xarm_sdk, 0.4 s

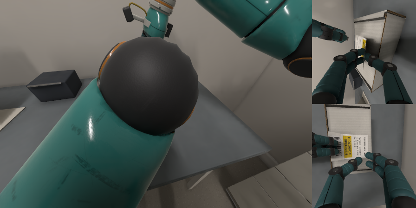R 537 -63 887, 14 33 -94, 99 4 16, 7, tips 0 -13 145, 12 11 147, -12 11 147. L 457 -29 854, 85 2 -52, -52 -2 -85, 0, tips 0 7 145, 12 -4 146, -12 -6 145. Base. Head -14 42. Camera 189 -20 1024, 72 -18 -67, -24 -97 0
right.set_servo_cartesian([536.9, -63.1, 886.6, 170.5, -18.5, 95.2])
right.set_gripper_position(45)
right.move_thumb(0.0, -12.6, 145.4)
right.move_index(11.5, 11.1, 146.6)
right.move_middle(-11.5, 11.3, 146.6)
left.set_servo_cartesian([457.5, -29.0, 853.9, -121.6, -0.3, -88.7])
left.set_gripper_position(0)
left.move_thumb(0.0, 7.3, 144.7)
left.move_index(11.5, -4.4, 146.5)
left.move_middle(-11.5, -5.8, 145.4)
base.move(0.0, 0.0, 0.0)
head.move(-13.9, 41.9)

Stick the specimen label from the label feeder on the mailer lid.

right.set_servo_cartesian([536.7, -56.4, 883.0, 170.5, -18.5, 95.1])
right.move_thumb(0.0, -12.5, 146.0)
right.move_index(11.5, 11.4, 146.8)
right.move_middle(-11.5, 11.3, 147.0)
left.set_servo_cartesian([457.5, -29.1, 853.9, -121.9, -0.1, -88.7])
left.move_thumb(0.0, -7.1, 137.7)
left.move_index(11.5, 8.1, 140.8)
left.move_middle(-11.5, 3.9, 141.2)
